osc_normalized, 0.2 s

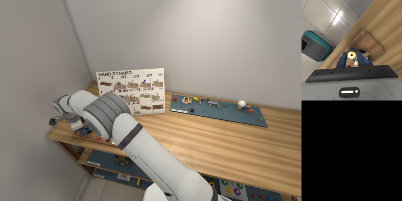R 324 640 65, 0 1 -100, 68 73 0, 31. Base. Camera 3 169 730, 69 16 -71, 23 -97 0

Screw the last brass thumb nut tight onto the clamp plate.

[0.000, 0.003, -0.003, -0.002, -0.006, 0.686, 0.43, 0.000, 0.000, 0.000]
